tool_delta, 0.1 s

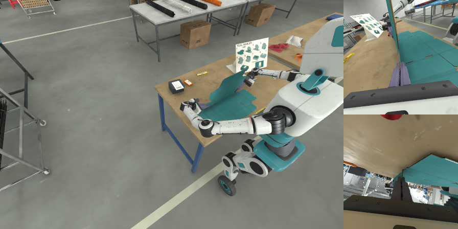R 584 900 1008, -73 43 -53, 63 13 -76, 2. L 292 900 823, 79 43 44, 43 13 -89, 2. Base. Camera 1721, -1 78 63, 100 1 0

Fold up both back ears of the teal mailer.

R499499503498504482498 L500500501498496519498 B500500500
